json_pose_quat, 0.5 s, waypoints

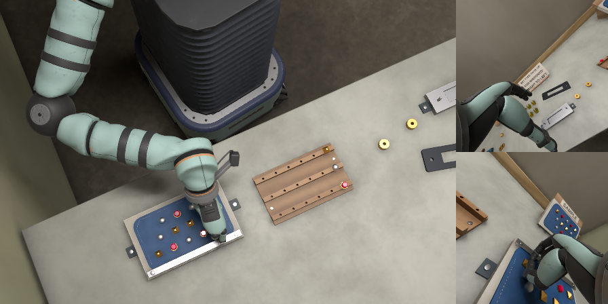R 558 -313 29, 5 -2 -100, 95 -31 5, 0, tips 15 35 89, 16 45 90, 6 36 57. L 494 265 295, 0 0 -100, -100 0 0, 81, tips 13 10 103, 18 -89 104, 3 -90 105. Base. Camera 702 -375 1265, -21 13 -97, 54 84 0
{"right": {"position": [0.558, -0.313, 0.029], "rotation": [0.021, 0.811, 0.585, 0.014], "gripper": 0.000, "thumb": [0.015, 0.035, 0.089], "index": [0.016, 0.045, 0.090], "middle": [0.006, 0.036, 0.057]}, "left": {"position": [0.494, 0.265, 0.295], "rotation": [0.001, 0.707, -0.707, 0.000], "gripper": 0.081, "thumb": [0.013, 0.010, 0.103], "index": [0.018, -0.089, 0.104], "middle": [0.003, -0.090, 0.105]}, "base": [0.000, 0.000, 0.000]}

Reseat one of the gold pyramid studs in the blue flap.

{"right": {"position": [0.558, -0.313, 0.024], "rotation": [0.022, 0.811, 0.585, 0.015], "gripper": 0.009, "thumb": [0.015, 0.023, 0.091], "index": [0.015, 0.055, 0.092], "middle": [0.006, 0.036, 0.062]}, "left": {"rotation": [0.002, 0.707, -0.707, -0.001]}}
